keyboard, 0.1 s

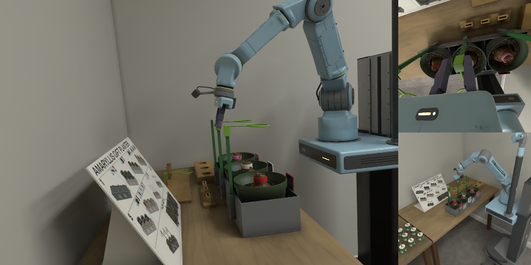R 54 87 889, -28 96 -2, -9 0 100, 28. Base. Camera 369, -1 12 99, 100 9 0

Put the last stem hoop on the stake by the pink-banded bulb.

> d1 r4 w2
